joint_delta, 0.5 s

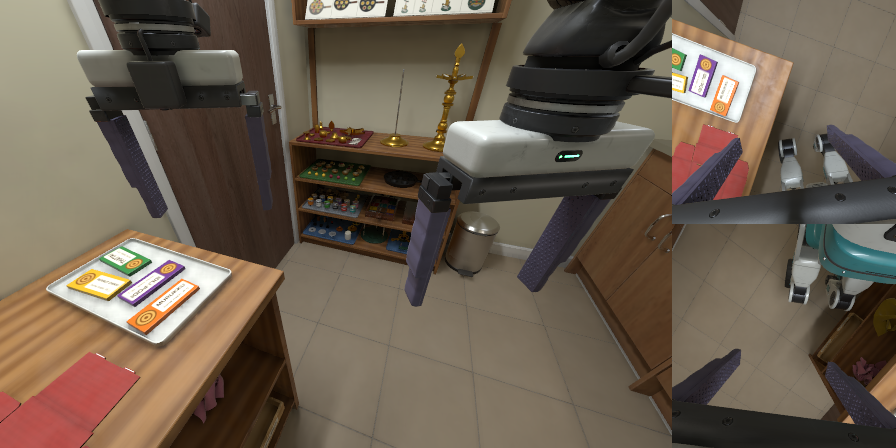R joints 137 49 -100 118 -51 98 -110, 321 -190 241, 0 0 -100, 0 100 0, 128. L joints 135 20 -112 76 -49 97 -129, 465 109 286, 0 0 -100, 0 -100 0, 128. Torso joints 284. Base. Camera 157 -13 451, 81 -11 -57, -14 -99 0

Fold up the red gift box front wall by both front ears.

R500498500499499499501500 L501503500503499499500500 B500500574
